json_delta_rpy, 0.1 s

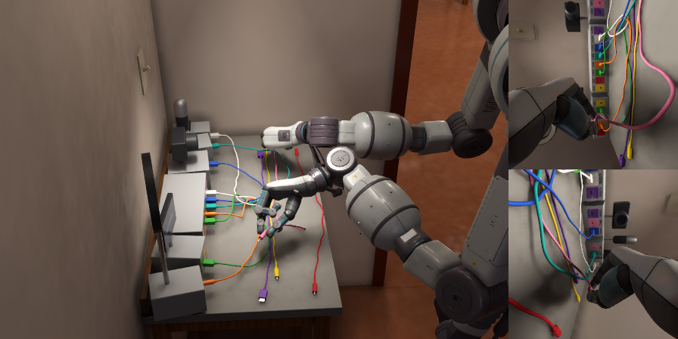R 640 -317 67, 30 -78 -55, 95 28 12, 0, tips 20 45 154, 25 71 156, 9 55 82. L 574 135 91, 29 80 -53, -96 25 -15, 0, tips 18 -44 153, 25 -70 155, 9 -55 84. Base. Camera 327 1274 1084, 19 -80 -57, -98 -21 -4

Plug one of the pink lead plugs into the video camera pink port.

{"right": {"position": {"x": 3.7, "y": 3.1, "z": 3.5}, "rotation": {"roll": 1.2, "pitch": 2.9, "yaw": 2.4}, "thumb": {"thumb_x": 0.8, "thumb_y": 1.7, "thumb_z": -1.1}, "index": {"index_x": 0.2, "index_y": -1.8, "index_z": -0.9}}, "left": {"position": {"x": 4.2, "y": -7.1, "z": 1.1}, "rotation": {"roll": 0.0, "pitch": 0.2, "yaw": -1.6}}}
